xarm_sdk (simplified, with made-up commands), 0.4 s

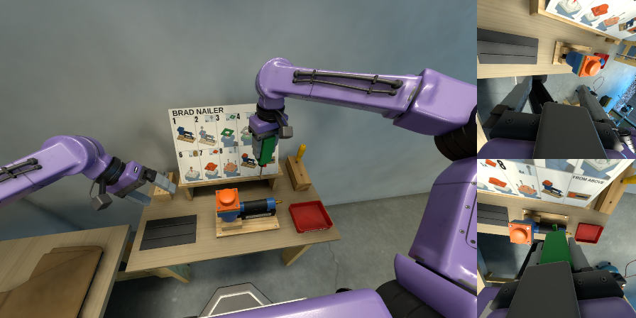R 482 -140 1127, 0 -1 -100, 33 -94 1, 46. L 411 191 1055, 0 -50 -87, 0 -87 50, 94. Base. Camera 130 -11 1470, 68 -9 -72, -14 -99 0
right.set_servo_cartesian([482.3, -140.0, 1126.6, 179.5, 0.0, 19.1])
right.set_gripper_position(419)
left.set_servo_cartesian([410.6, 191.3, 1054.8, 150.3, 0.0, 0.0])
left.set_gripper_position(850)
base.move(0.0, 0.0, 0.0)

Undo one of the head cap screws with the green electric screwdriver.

right.set_servo_cartesian([452.0, -51.0, 1155.0, 179.6, 0.0, 2.1])
right.set_gripper_position(329)
left.set_servo_cartesian([410.1, 191.5, 1055.0, 150.2, 0.0, 0.0])
